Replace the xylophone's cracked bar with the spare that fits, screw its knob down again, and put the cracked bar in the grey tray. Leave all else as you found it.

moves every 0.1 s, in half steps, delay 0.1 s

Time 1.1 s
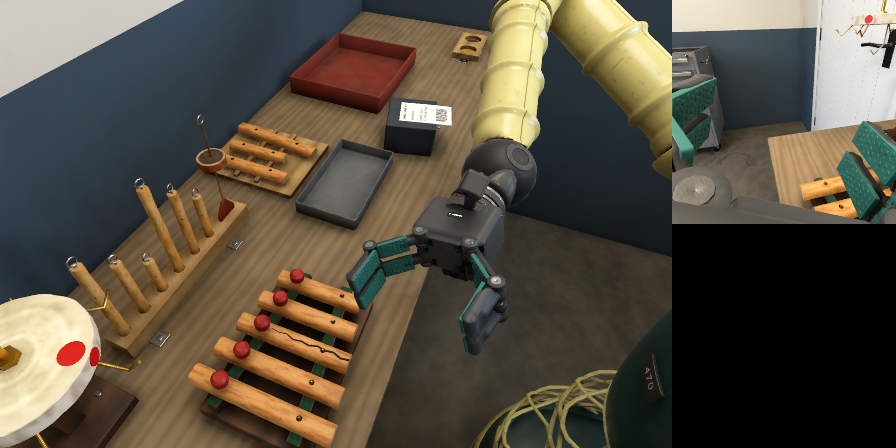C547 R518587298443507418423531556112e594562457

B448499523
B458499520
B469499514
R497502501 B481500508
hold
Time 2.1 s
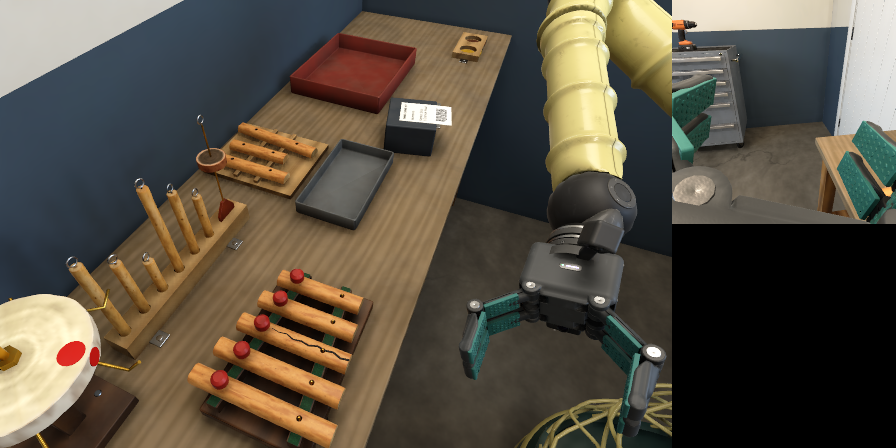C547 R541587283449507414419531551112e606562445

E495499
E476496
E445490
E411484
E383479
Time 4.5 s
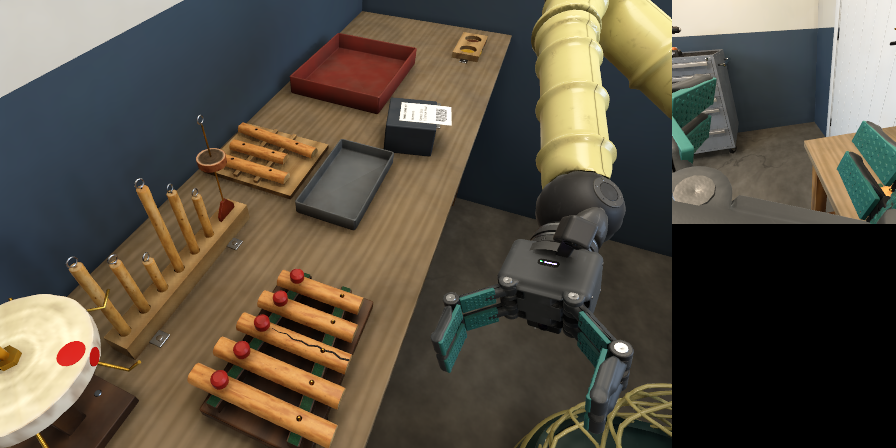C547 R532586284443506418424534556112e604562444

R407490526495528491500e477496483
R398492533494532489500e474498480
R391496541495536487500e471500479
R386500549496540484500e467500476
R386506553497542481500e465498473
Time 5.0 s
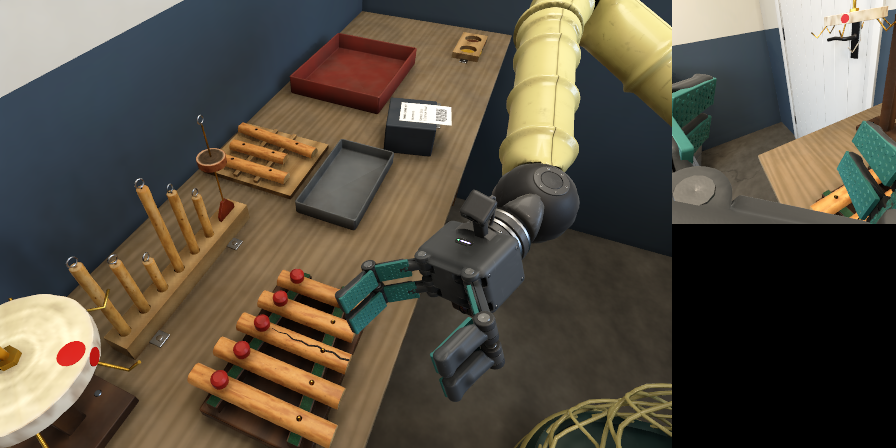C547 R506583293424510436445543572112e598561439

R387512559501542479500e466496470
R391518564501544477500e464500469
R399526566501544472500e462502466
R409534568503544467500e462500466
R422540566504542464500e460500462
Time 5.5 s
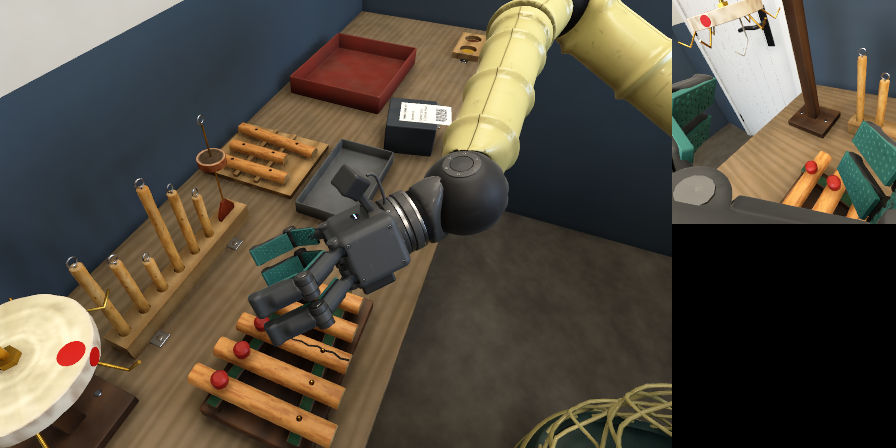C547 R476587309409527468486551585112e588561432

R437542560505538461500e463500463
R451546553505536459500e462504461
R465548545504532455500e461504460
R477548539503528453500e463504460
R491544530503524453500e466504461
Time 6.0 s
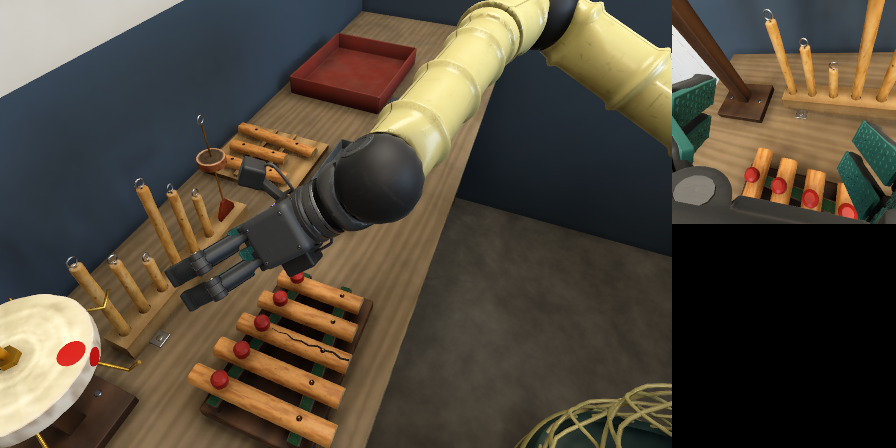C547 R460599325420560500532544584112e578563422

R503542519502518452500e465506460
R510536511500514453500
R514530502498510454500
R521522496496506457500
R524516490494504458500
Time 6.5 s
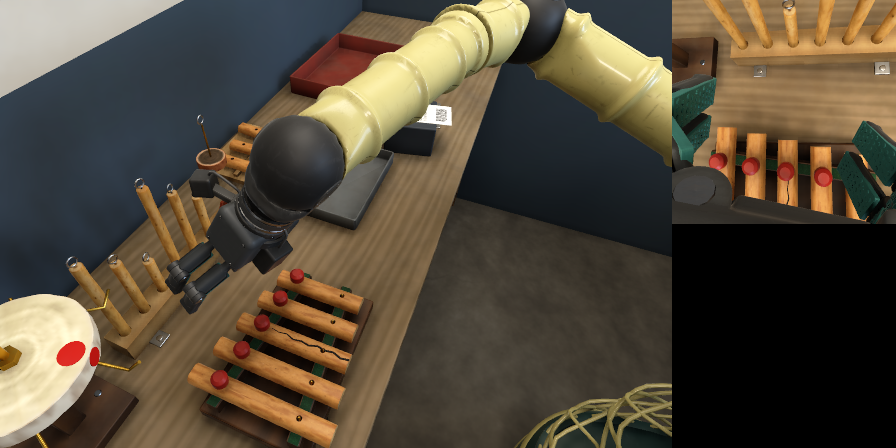C547 R461610330454588510560523576112e570564412

R525510487493502461500
R524506485493500465500
R522504486493498470500
R519500485493498474500
R516498487493498479500
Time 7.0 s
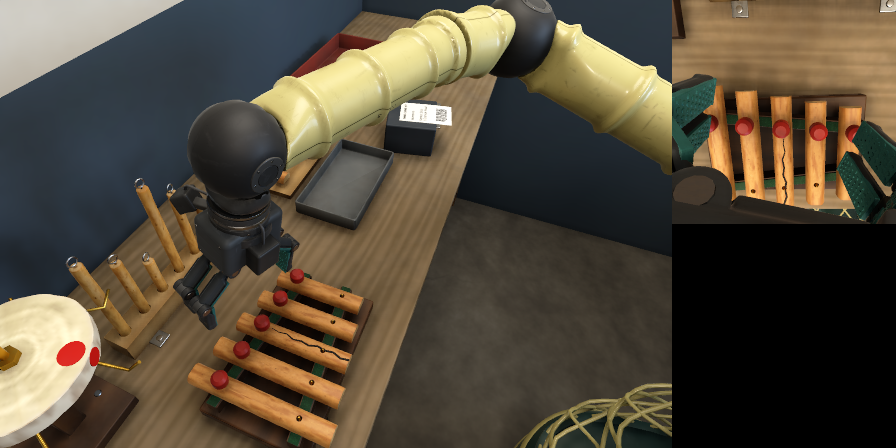C547 R467613327486599504566506575112e565566405

R512496489496498484500
R510498493496498488500
R504498495498498492500
R502500499
hold
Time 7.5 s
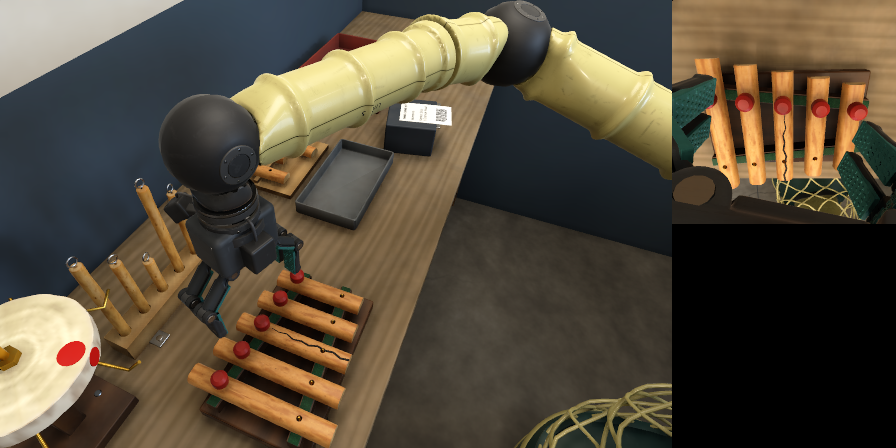C547 R470612324500600500565500576112e562567402

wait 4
R502500499
hold
hold
R504516498500500500460
R505534497500500500460
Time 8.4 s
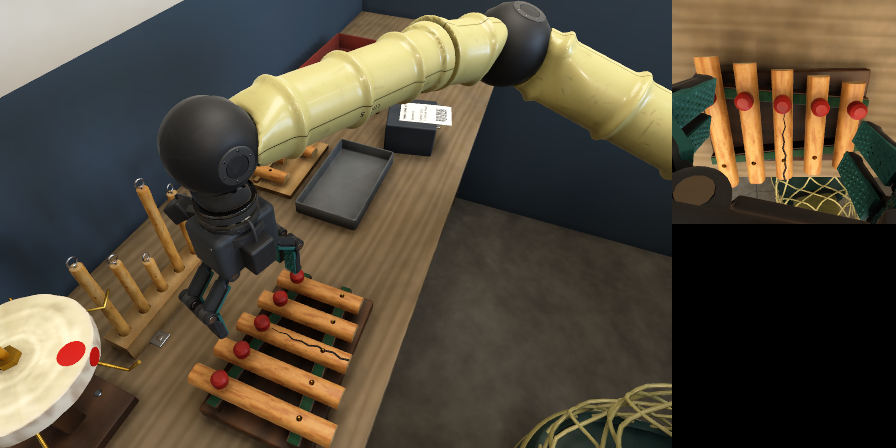C547 R471613324500600500565500576112e562567402

R504544495500500500460
R504540495500500500460
R504532495500498500461
R502526499
R500524500
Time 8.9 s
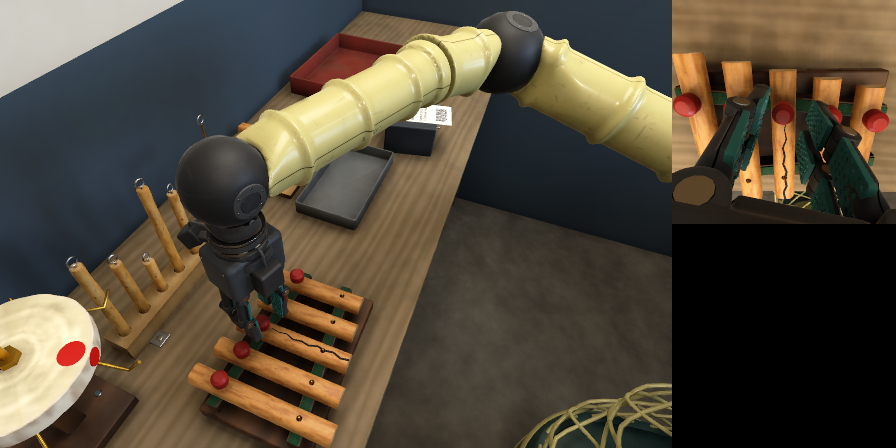C547 R472623323500600500564500577032e562571404

R500522500
hold
R500502500
hold
hold
R501500497500500500468
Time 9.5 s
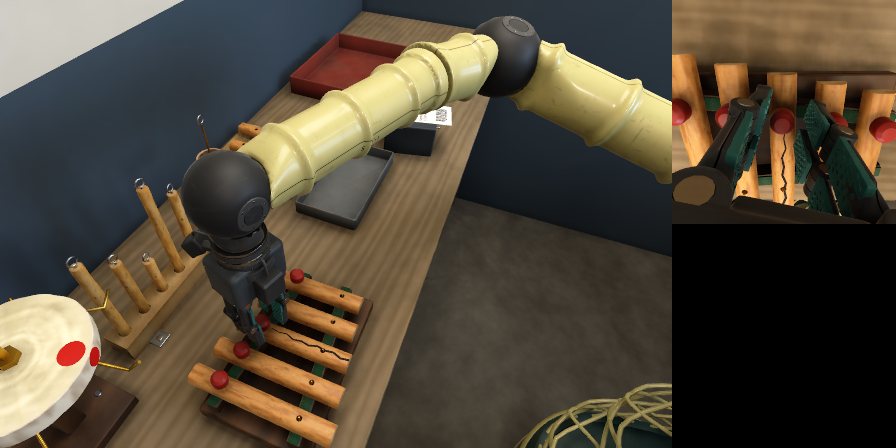C547 R472626323500600500564500577032e561573404

hold
hold
hold
hold
hold
R500500500500458500500
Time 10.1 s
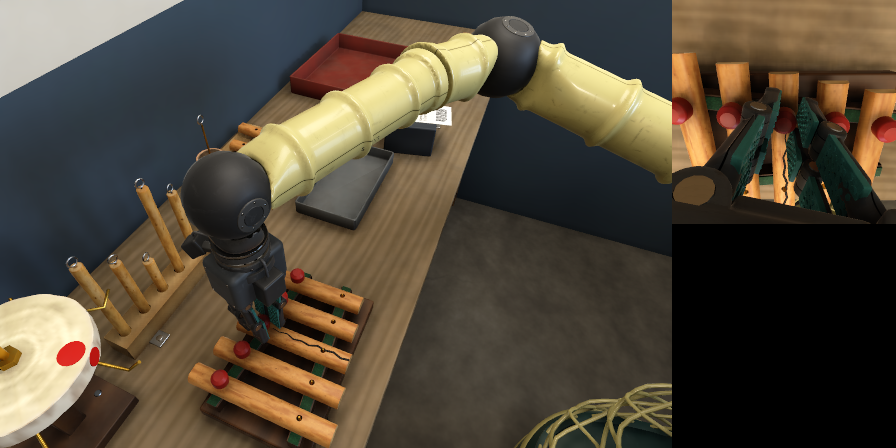C547 R472627323500600500564500577018e561573404

R498500501498416501500
R498500501498400501500
R500500500501398502500e497518504
R500500500501398502500
R500500500498398501500
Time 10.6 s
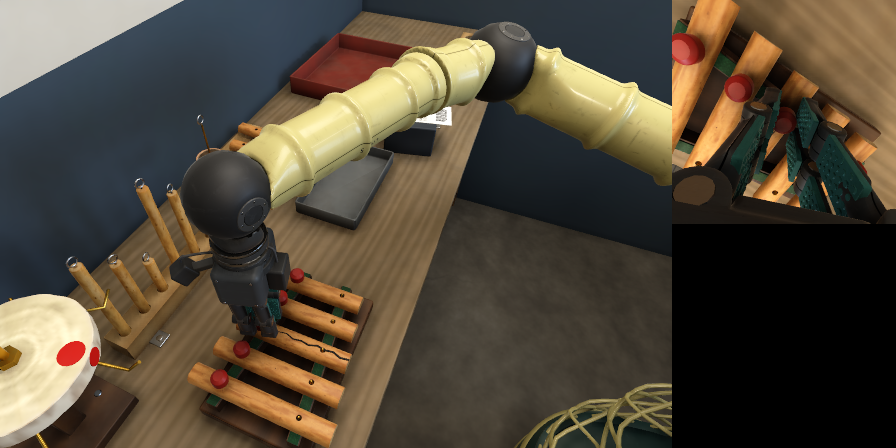C547 R472627323500600500501500600018e561576404

R500500500498400501500
R500498500501398502500e500516504
R500498500501398502500
R500498500498398501500
R500498500498398501500
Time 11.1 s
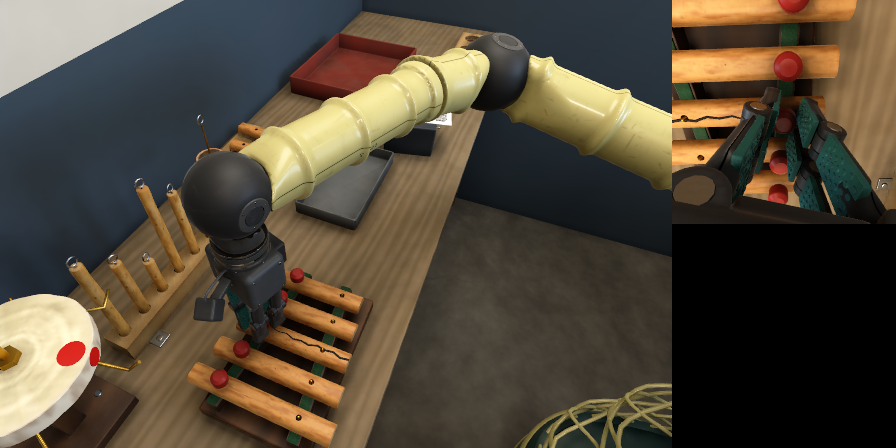C547 R472627323500600500419500559018e560580405

R500498500500400500500
R500498500501400502500e496518500
R500498500499400503500
R500498500498398501500
R500498500500398500500
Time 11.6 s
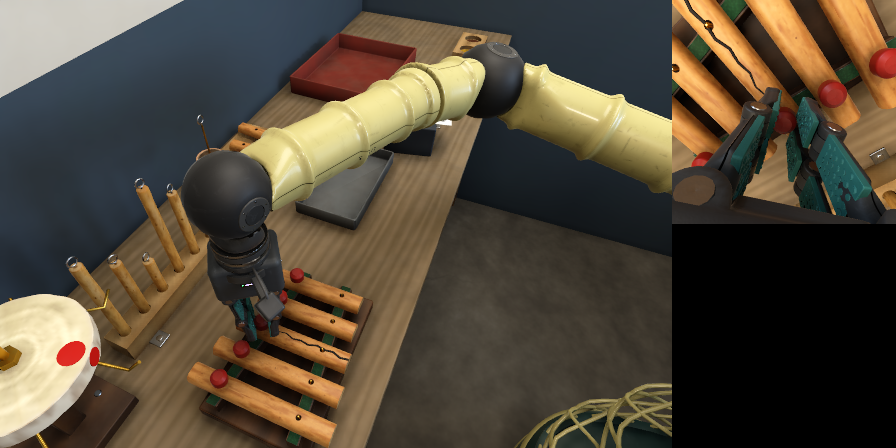C547 R472627323500600500405500468018e560583405

R500498500501398502500
R500498500499400503500
R500498500500400500500e497514499
R500498500500400500500
R502498499498400501500
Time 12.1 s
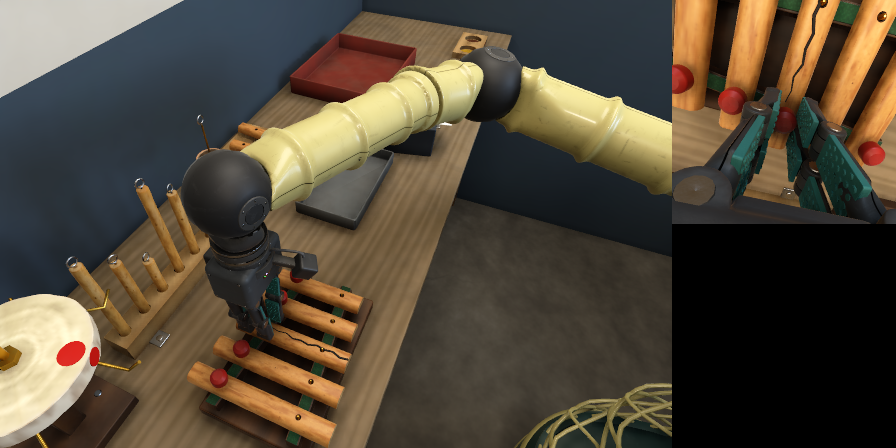C547 R472627323500600500471500404018e559585405

R502498499499398503500
R502498499501402502500
R500498500500438500500
R500498500500476500500
hold
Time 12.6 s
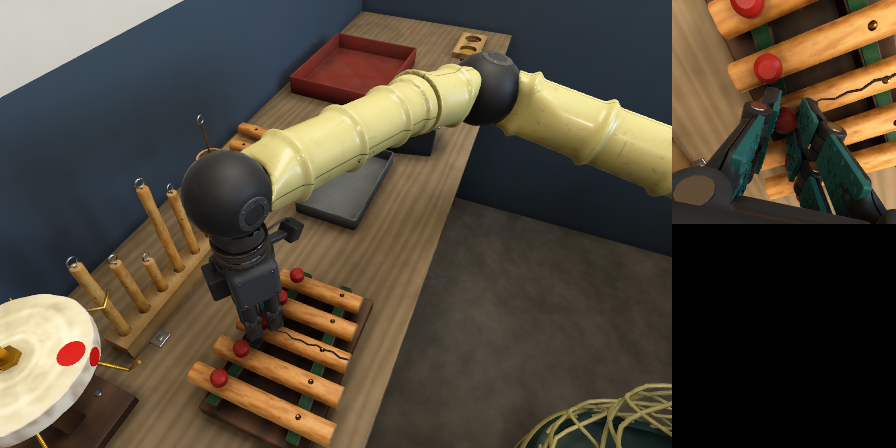C547 R472627323500600500551500414018e559587405

hold
R500498500500500500514
R500498500500500500505
hold
R502500499
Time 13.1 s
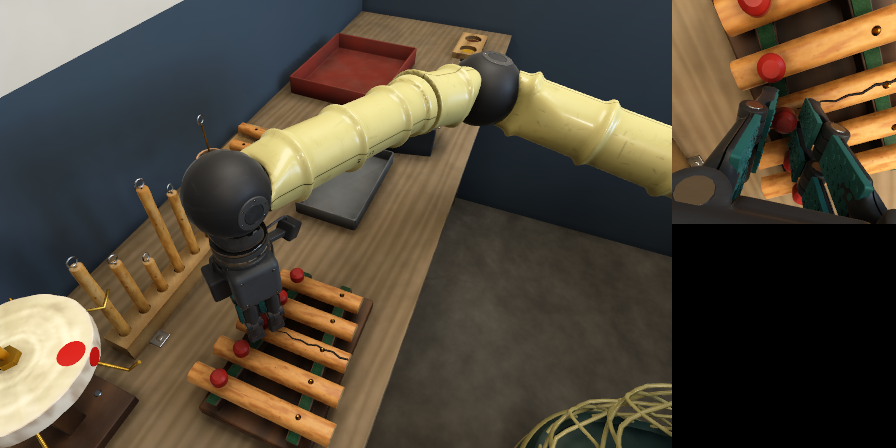C547 R472626323500600500553500415031e559587405

R502500499500504500500
R501502497500538500500e506462499
R499502498500578500500e516418496
R500498500500598500500
R502498499499600498500e506464495
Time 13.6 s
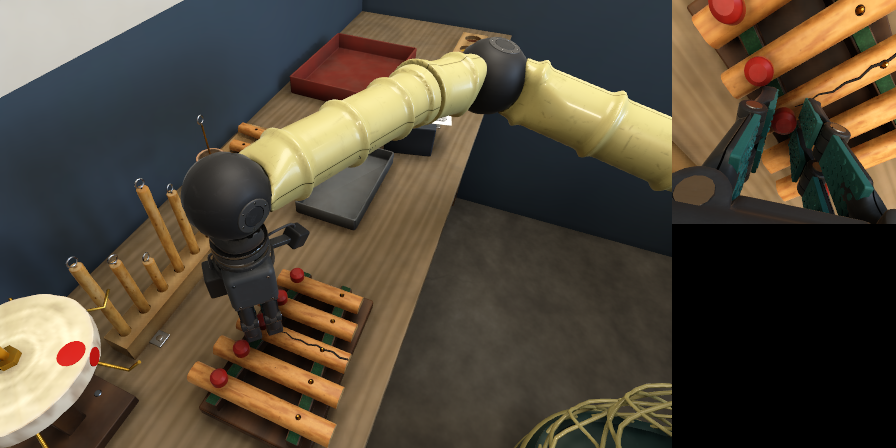C547 R472627323500600500527500404023e560578405

R500502500499600498500
R500500500500600500500
R502496499500602500500
R500498500500604500500
R500502500500606500500
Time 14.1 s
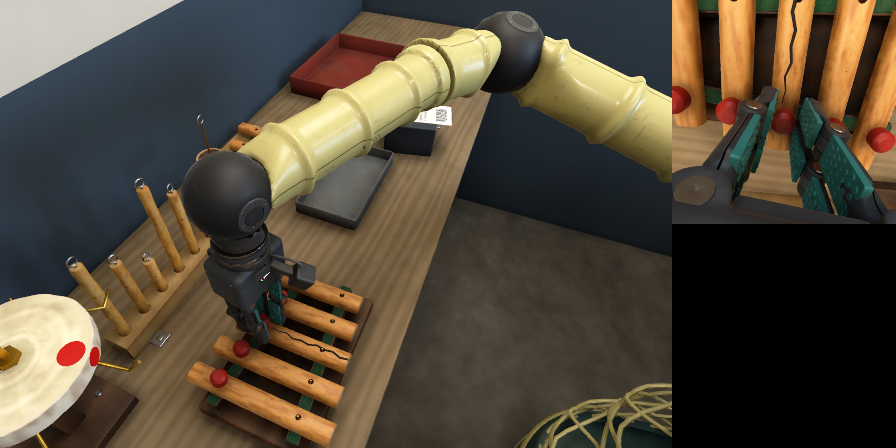C547 R472627323500600500437500422023e562570404

R499498498500606500500
R502498499499606498500
R500500500499606498500
R500500500500606500500
R502498499500606500500e503480494
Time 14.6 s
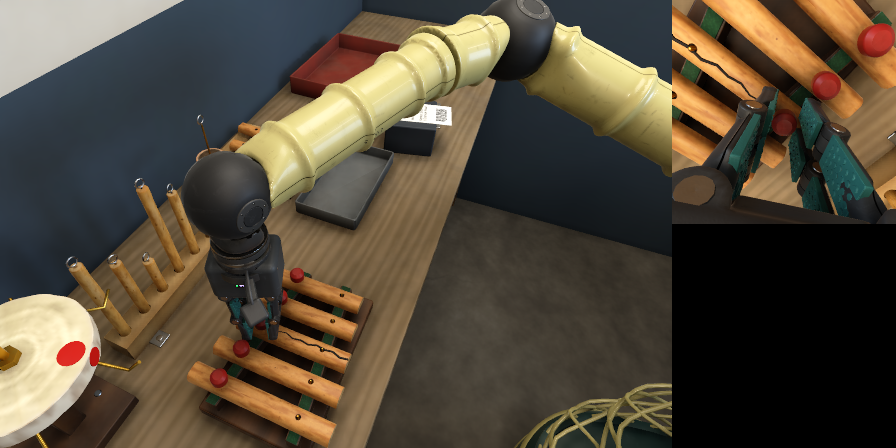C547 R472627323500600500401500511023e563564402

R500498500500604500500
R500500500499606498500
R500500500499606498500
R501498497502606499500
R502498499502604499500
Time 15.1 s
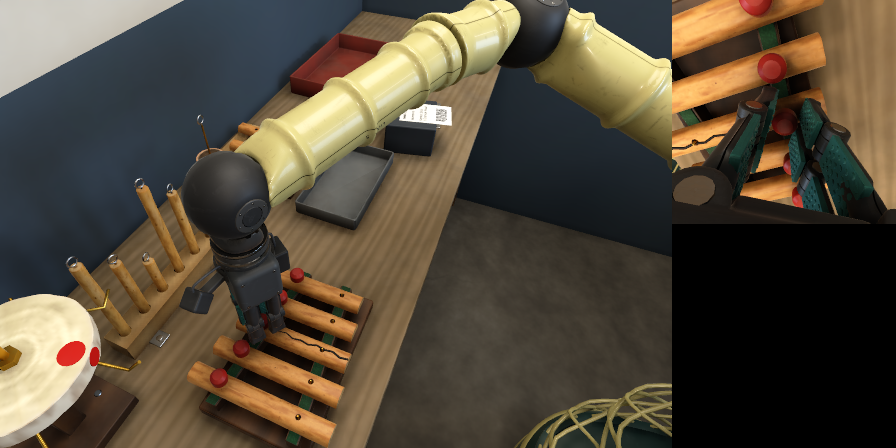C547 R472627323500600499455501589023e565558400

R501500497500604500500
R500500500500606500500
R500500500499606498500
R500498500499606498500
R500498500502606499500e507472483
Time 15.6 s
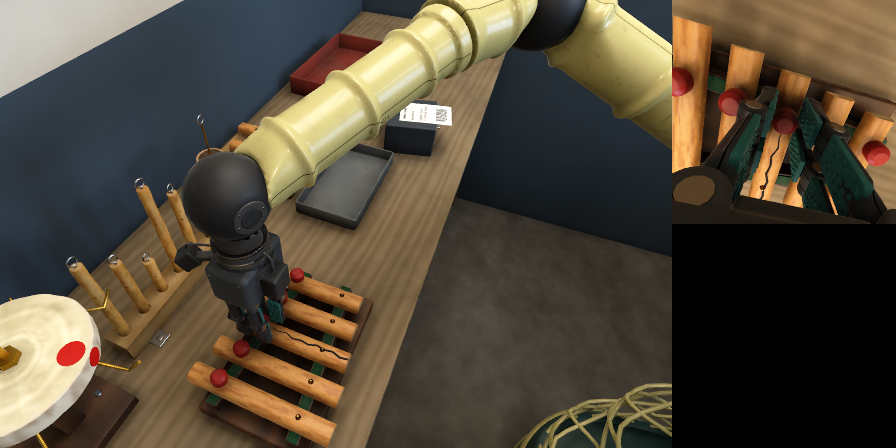C547 R472627323500600500550500587023e566550396

R502498499502606499500
R501500497500608500500
R500500500500608500500
R500500500502588499500
R500498500502546499500
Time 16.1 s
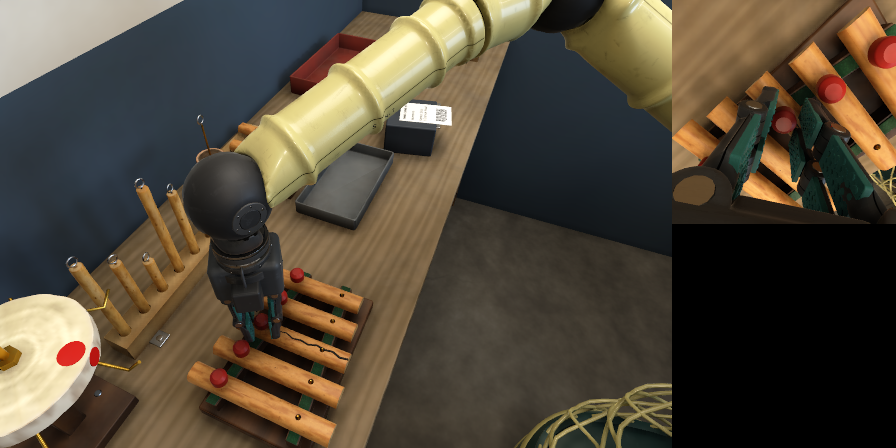C547 R472627323500600500600500504023e568541390

hold
hold
hold
R499500498500500500487
hold
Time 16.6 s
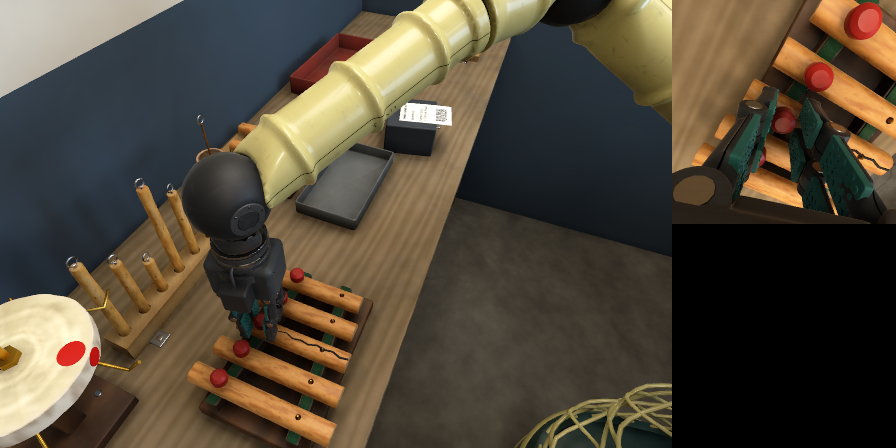C547 R472627323500600500599500484023e569539388

hold
hold
R502500499500478500500
R502500499498436501500
R502500499498404501500
